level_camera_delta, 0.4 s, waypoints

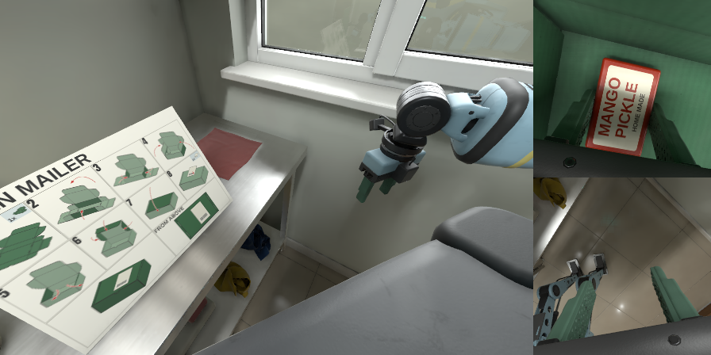R 253 370 320, -1 100 -1, 93 1 37, 60. L -688 473 -289, -26 95 16, 53 0 85, 55. Base. Head -22 45. Camera 1394, 0 71 71, 100 0 0

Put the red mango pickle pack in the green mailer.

R500500500 L500501500500500500514 B500500500
